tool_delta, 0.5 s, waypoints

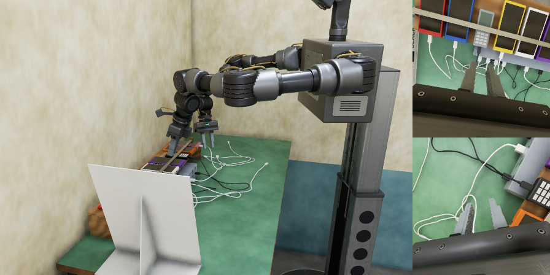R 9 590 1577, 11 95 -29, -93 0 -36, 30. L -130 470 1201, -30 95 8, 28 1 96, 20. Base. Camera 732, 0 33 94, 100 0 0

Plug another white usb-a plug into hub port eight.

R444451481535499395500 L500500500 B500500500
